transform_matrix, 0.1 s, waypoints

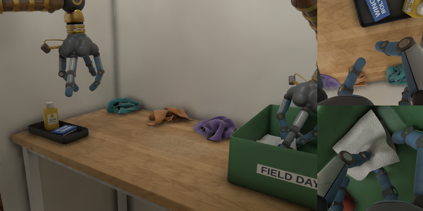R 661 -430 51, 3 33 -94, -6 -94 -33, 8, tips 0 -12 180, 70 0 179, 0 16 181, -90 0 179. L 468 219 176, 9 0 -100, -50 87 -4, 36, tips 0 28 179, 146 0 158, 0 -28 179, -145 0 158. Base. Camera -181 -481 339, 83 50 -25, 52 -86 0
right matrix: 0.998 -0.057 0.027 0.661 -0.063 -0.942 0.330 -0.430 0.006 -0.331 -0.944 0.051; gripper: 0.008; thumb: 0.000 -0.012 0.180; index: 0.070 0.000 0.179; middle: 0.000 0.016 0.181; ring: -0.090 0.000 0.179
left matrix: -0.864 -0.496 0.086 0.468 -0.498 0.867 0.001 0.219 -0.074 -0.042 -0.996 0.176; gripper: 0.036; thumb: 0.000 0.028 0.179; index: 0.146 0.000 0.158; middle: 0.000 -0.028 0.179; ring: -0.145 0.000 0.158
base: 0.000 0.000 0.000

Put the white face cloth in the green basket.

right matrix: 0.998 -0.056 0.028 0.661 -0.062 -0.942 0.329 -0.434 0.008 -0.330 -0.944 0.048; gripper: 0.000; thumb: 0.000 -0.007 0.177; middle: 0.000 0.008 0.178; ring: -0.091 0.000 0.179
left matrix: -0.863 -0.498 0.085 0.468 -0.500 0.866 0.001 0.220 -0.074 -0.042 -0.996 0.176; ring: -0.146 0.000 0.158
